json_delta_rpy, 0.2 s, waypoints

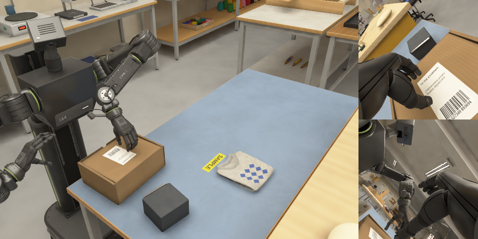R 364 -252 235, 5 92 -40, -21 40 89, 81, tips 13 -11 103, 18 89 104, 3 90 105, -10 91 103, -24 88 86. L 453 -9 143, 3 -2 -100, -100 8 -3, 45, tips 13 -11 105, 18 -68 105, 3 -69 106, -11 -69 102, -23 -71 92. Base. Camera 1257 -591 882, -56 63 -55, 77 64 -4

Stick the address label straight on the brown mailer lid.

{"right": {"position": {"x": -0.2, "y": 0.1, "z": 0.0}, "thumb": {"thumb_x": 0.2, "thumb_y": 0.4, "thumb_z": -0.1}, "index": {"index_x": -0.1, "index_y": 0.0, "index_z": -0.5}, "middle": {"middle_x": 0.1, "middle_y": 0.2, "middle_z": 0.0}, "ring": {"ring_x": 0.1, "ring_y": 0.0, "ring_z": 0.0}, "little": {"little_x": 0.0, "little_y": 0.0, "little_z": 0.1}}, "left": {"position": {"x": 0.5, "y": 7.0, "z": 15.4}, "rotation": {"roll": 0.0, "pitch": -0.4, "yaw": -1.0}, "grip": 0.85, "thumb": {"thumb_x": 0.0, "thumb_y": 14.0, "thumb_z": 0.0}, "index": {"index_x": 0.0, "index_y": -13.0, "index_z": 0.0}, "middle": {"middle_x": 0.0, "middle_y": -13.0, "middle_z": 0.0}, "ring": {"ring_x": 0.0, "ring_y": -13.0, "ring_z": 0.0}, "little": {"little_x": 0.0, "little_y": -11.0, "little_z": -3.0}}, "base": {"forward": -0.1, "left": 0.0, "turn_left": 0.0}}
